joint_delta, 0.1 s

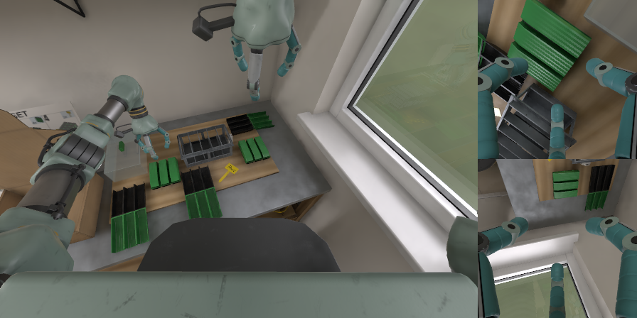R joints 129 18 -95 103 148 -112 135, 445 -41 488, 28 -8 -96, 93 -24 29, 75, tips 0 -46 147, 39 22 147, -39 23 147. L joints 63 31 -49 49 121 -142 -34, 545 340 117, -32 -11 -94, 16 97 -17, 75, tips 0 46 147, 40 -23 147, -39 -23 147. Torso joints 473. Base. Head 0 54. Camera 100 2 678, 58 0 -81, 0 -100 0

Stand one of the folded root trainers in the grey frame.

R499500500499500500499501t500500500i500500500m500500500 L479470527446402562417501t500500500i500500500m500499500 B500500500 E500500
